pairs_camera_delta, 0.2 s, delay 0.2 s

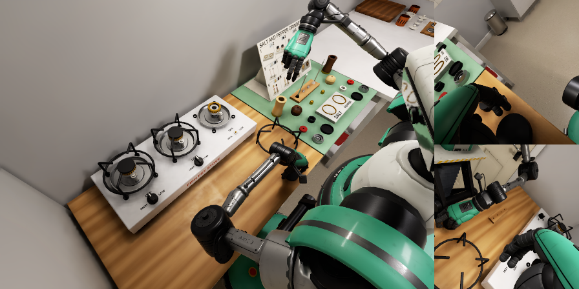R 284 -263 787, -2 59 81, -50 69 -52, 41, tips 15 19 125, 24 75 126, 7 75 126, -10 41 66, -21 39 59. L 307 116 870, -2 59 81, -91 33 -26, 68, tips 15 -5 124, 24 -88 125, 6 -89 125, -10 -40 66, -21 -39 60. Base. Camera 790, 2 -59 -81

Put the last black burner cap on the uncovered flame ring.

R: position x=+0 y=+0 z=+0 grip=+1 thumb thumb_x=+0 thumb_y=+0 thumb_z=+0 index index_x=+0 index_y=-1 index_z=+0 middle middle_x=+0 middle_y=+0 middle_z=+0 ring ring_x=+0 ring_y=+0 ring_z=+0 little little_x=+0 little_y=+0 little_z=-1 | L: position x=+0 y=+4 z=+6 rotation rx=+0.1 ry=+0.0 rz=+0.0 grip=-1 thumb thumb_x=+0 thumb_y=-2 thumb_z=+0 index index_x=+0 index_y=+1 index_z=+0 middle middle_x=+0 middle_y=+1 middle_z=+0 ring ring_x=+0 ring_y=+0 ring_z=-1 little little_x=+0 little_y=+0 little_z=+0 | base forward=+0 left=+0 turn_left=+0.0
